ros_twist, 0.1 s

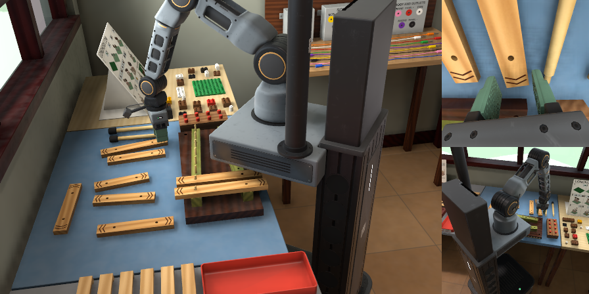R 482 35 38, -2 0 -100, 74 -68 -1, 46. Base. Camera -421 1101 805, 45 -73 -52, -86 -50 -5

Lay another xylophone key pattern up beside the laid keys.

twist: {linear: {x: 0.124, y: 0.133, z: 0.011}, angular: {x: 0.00, y: 0.00, z: 0.00}}
gripper: {position: 0.046}
cmd_vel: {linear: {x: 0.000, y: 0.000}, angular: {z: 0.00}}
